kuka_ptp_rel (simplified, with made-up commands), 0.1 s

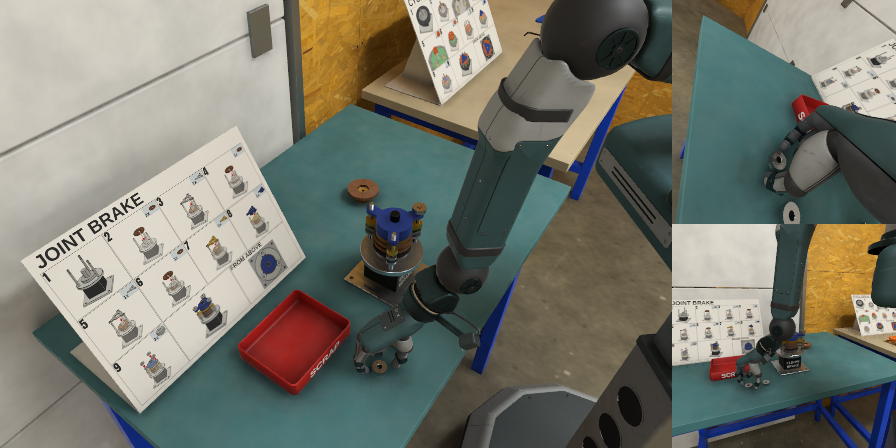R joints -95 71 102 -31 0, 2 526 16, 0 1 -100, -8 100 1, 23, tips 15 21 124, 15 73 125, 6 44 74. Torso joints 811. Base. Camera -464 643 790, 73 -7 -69, -10 -100 0

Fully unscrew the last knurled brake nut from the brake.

PTP_REL {A1 0.00, A2 -1.98, A3 1.47, A4 0.50, A5 0.00}
GRIP(22.2)
